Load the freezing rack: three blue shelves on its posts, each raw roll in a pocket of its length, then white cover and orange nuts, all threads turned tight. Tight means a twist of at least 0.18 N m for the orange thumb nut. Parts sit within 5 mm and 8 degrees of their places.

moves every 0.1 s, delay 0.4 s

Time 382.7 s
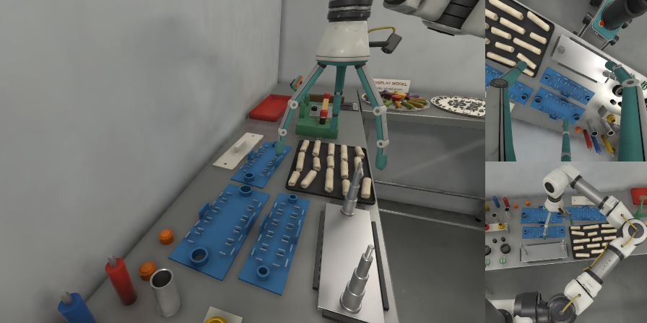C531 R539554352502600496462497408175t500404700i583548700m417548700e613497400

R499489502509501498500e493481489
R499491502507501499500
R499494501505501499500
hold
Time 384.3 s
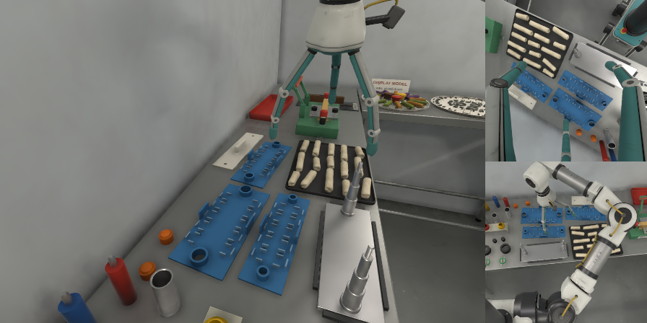C531 R537546356510597521461524411175t500404700i583548700m417548700e603480390

R476508500503500499500t500512500i490494500m510494500e481491485
R464519500506500498500t500504501i495497501m505497501e467497479
R453531501509500496500t500520503i475485504m525486504e451506471
R446539500511500495500t500503500i498499500m502499500e443514465
R444544501513500495500t500514501i482490502m518489502e439520459
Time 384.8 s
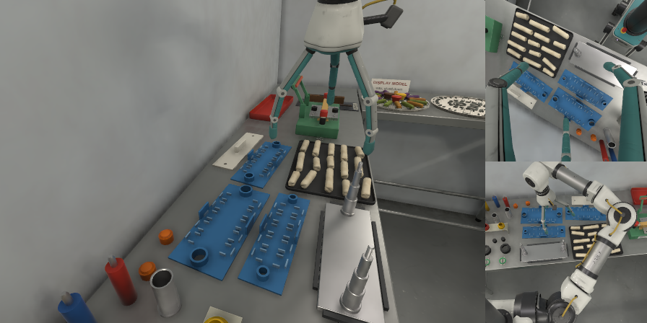C531 R536546356510597521461523411168t500410700i578545700m422545700e603479389

R444546500513500495500t500491498i511507497m489506497e440525455
R446546501514500495500
R447547501513500495500t500491498
R451545501512500496500
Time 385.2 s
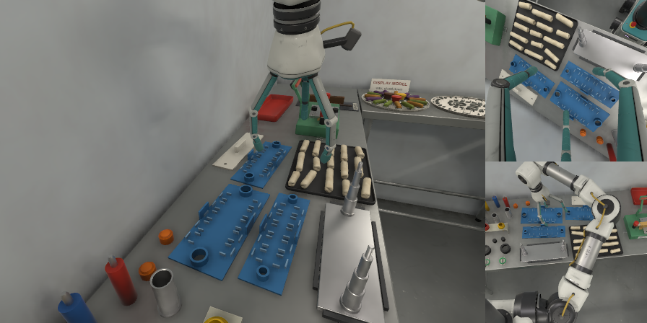C531 R522554357514595529462532413128t500427702i560534703m440535703e589479380

R458542500510499497500
R470533500507499499500
R483523500
R493512501
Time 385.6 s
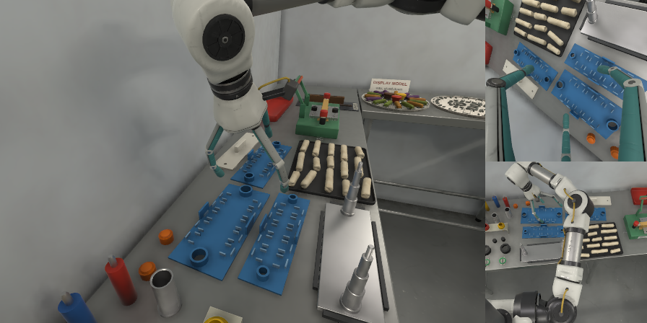C531 R502572358522587544465549420150t500418700i570541700m430540700e565492358

R498505501
hold
hold
R501499498
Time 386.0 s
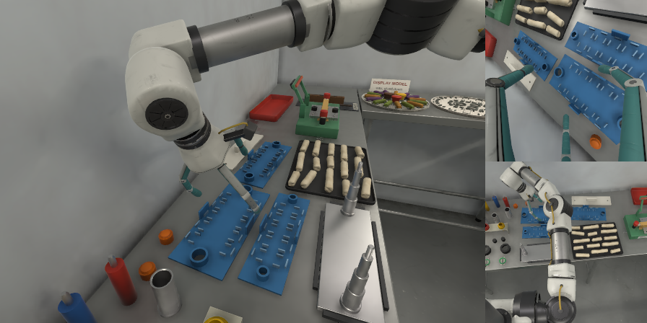C531 R492582358523583550466556424150t500418700i570541700m430540700e558500349

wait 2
R501503498
R501508498
R501517498501500499500
R501522498t500502500i499499500m502499500
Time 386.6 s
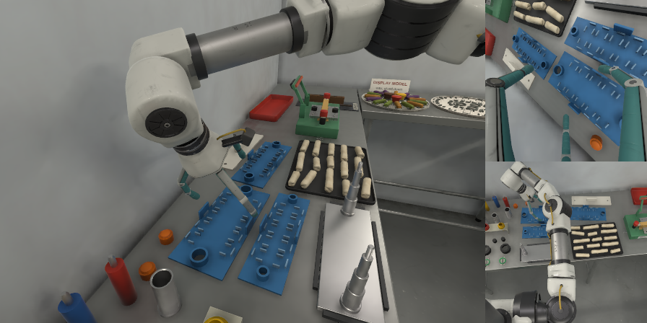C531 R492584359523583551466555424150t500418700i570541700m430540700e558501349

R501521498t500508500i494496500m506497500
R501515498t500512500i491494500m510495500
Rt500511500i491495500m510495500
R501503499t500511500i501502500m499501500
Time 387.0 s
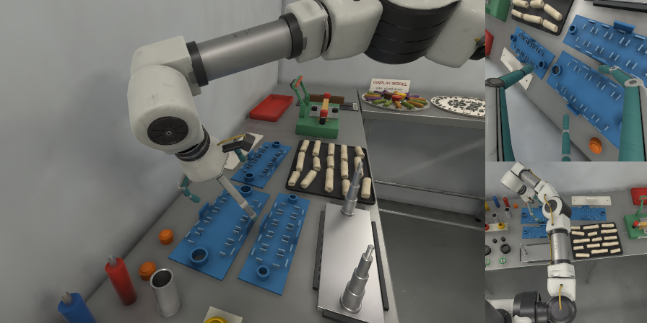C531 R492587359523583551466556424150t500418700i570541700m430540700e558502349

Rt500512500
Rt500504500i498501500m503501500
Rt500501500i490495501m510495501
Rt500504500i483491501m517491501
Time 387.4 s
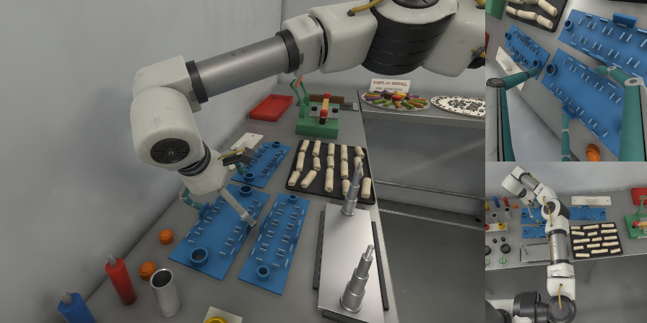C531 R492592358523583551466556424133t500432700i566536699m434536699e557506348

Rt500508500i481490501m519490501
hold
R501497499
hold
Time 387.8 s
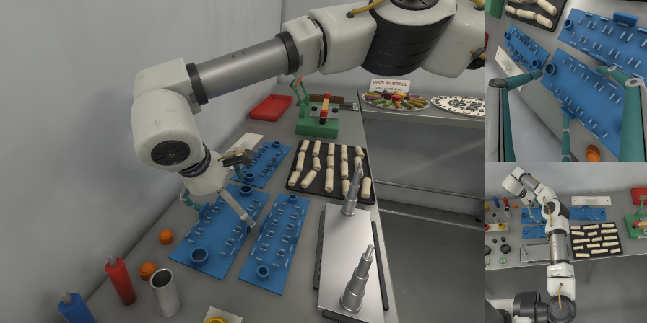C531 R492593359523583551466556424128t500439700i566537699m435536699e557506348

hold
hold
hold
R501496499
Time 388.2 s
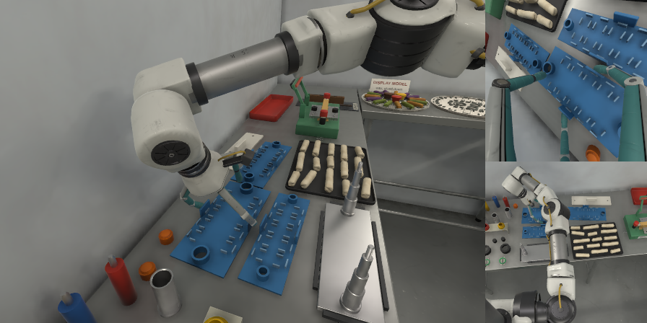C531 R492593359523583551466556425120t500446700i565532699m435532699e557506348

R501493499
R501484499
R502474498
R507461496
R515450493
R528446487499499501500
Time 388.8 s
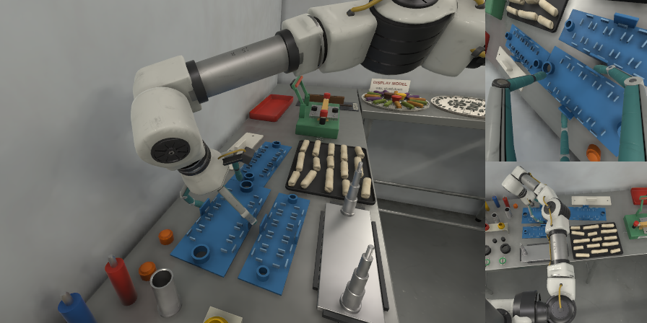C531 R492592359523583551466556425120t500446700i565532699m435532699e557506348

R540448483499498501500
R550455479
R555460477499498500500e529464525
R558464476499498499500e530460518
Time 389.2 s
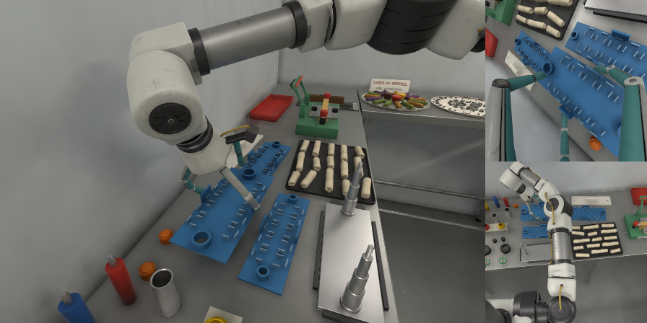C531 R494579358523583551466556424120t500446700i565532699m435532699e559499350

R559467475499498499500e531458513
R561469474499498499500e532461512
R562472474499498499500e533459507
R563475474499498499500e533464507
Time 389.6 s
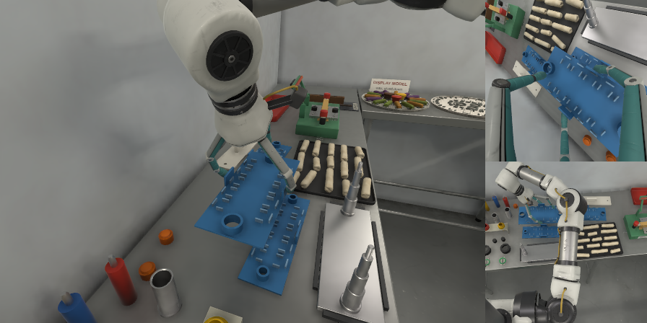C531 R510565352520583551468555423120t500446700i565532699m435532699e568485360

R563479474499498499500e530471507
R559488475499498499500e525478505
R551497478e521478500
R536506484e512485497
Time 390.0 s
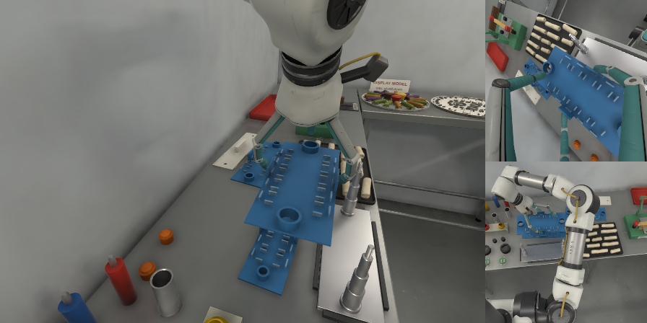C531 R530555344518584551470554422120t500446700i565532699m435532699e579471364

R521510490e504494498
R509509495
hold
hold
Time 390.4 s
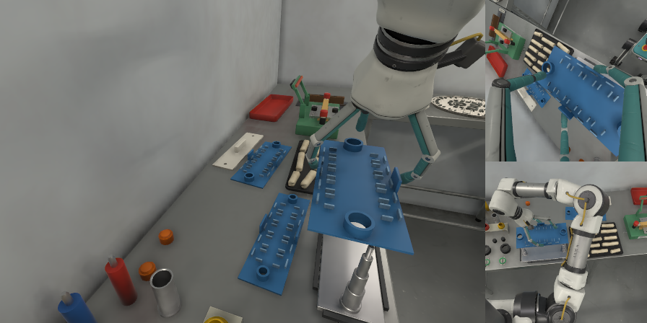C531 R549551338517584551472554420120t500446700i565532699m435532699e589461365

hold
hold
hold
hold
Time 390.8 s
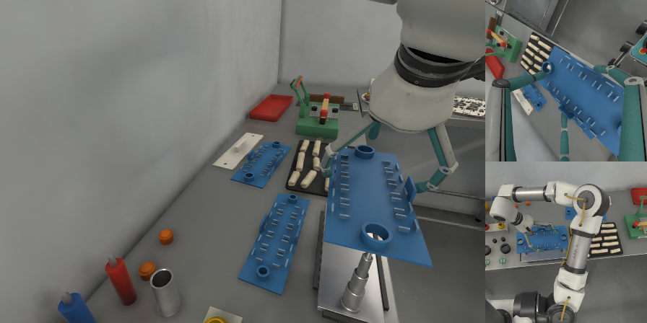C531 R553554336518584551473554420120t500446700i565532699m435532699e590459364

hold
R499499498
hold
hold
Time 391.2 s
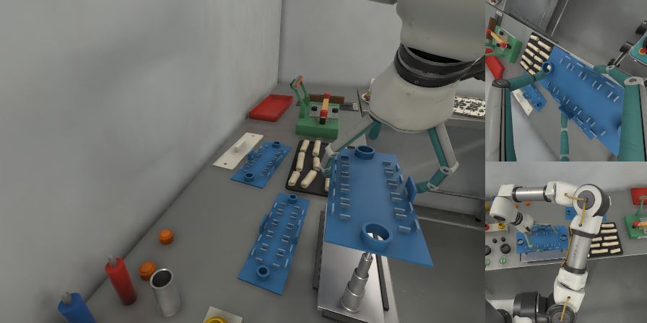C531 R553554336518584551473554420120t500446700i565532699m435532699e590459365

hold
hold
hold
hold
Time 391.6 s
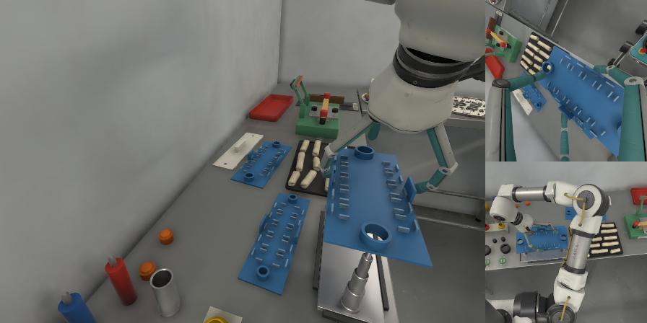C531 R553554336518584551473554420120t500446700i565532699m435532699e589459364

R501505499
R501513499
R501528499500499501500
R501540498
R501550498
R501550499
R500541499
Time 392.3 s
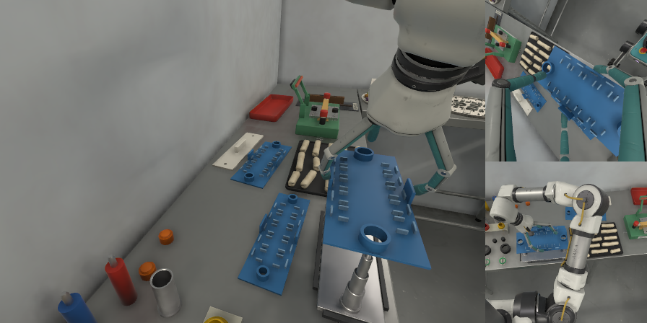C531 R553556336518584551472554420120t500446700i565532699m435532699e589460364

R500528499
R501514498
R501505498
hold
